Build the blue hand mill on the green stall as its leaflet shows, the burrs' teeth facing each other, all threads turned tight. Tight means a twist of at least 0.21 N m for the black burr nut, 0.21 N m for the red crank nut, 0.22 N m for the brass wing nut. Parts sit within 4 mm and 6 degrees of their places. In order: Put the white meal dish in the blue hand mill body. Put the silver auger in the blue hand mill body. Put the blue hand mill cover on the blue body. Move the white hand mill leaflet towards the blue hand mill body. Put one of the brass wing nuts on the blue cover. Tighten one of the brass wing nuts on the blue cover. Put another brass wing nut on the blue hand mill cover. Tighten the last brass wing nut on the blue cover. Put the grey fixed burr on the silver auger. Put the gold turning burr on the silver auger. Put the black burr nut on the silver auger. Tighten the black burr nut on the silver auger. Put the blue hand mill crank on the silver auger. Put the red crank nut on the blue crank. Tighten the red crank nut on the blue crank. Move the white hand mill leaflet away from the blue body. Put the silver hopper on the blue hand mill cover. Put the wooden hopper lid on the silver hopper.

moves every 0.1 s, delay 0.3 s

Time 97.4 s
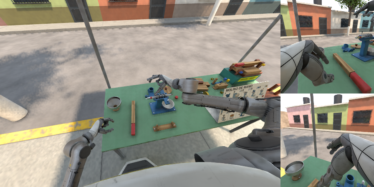C549 R519612369431572502468466588100t509491633i525612635m506603636r489543571e636577298 L450657319562572530507534406020t514475634i517424635m507453580r490457571e422639194 E488549

R501512518499503491500t501507501i500495501m500494500
R502516531498505486500t502510501i500492501m500491500
R503517541498507481500t502510500i500491500m500489500
R503515546498508478500t502510500i500490500m500489500
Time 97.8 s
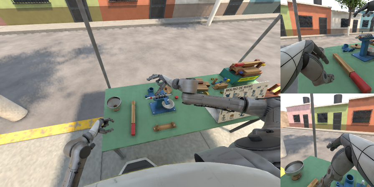C549 R520615373435576503467468589100t509494634i525610635m507610636r489543571e634575302 L450657320562572530507534406020t514475634i517424635m507453580r490457571e422639194 E488549

R503514548497508476500t501503500i500491500m500496500
R503518547497508476500t501503500i500497500m500496500
R503523544498507478500t500502500i500497500e461489539
R503531539498507480500t500506500i500501500m500497500
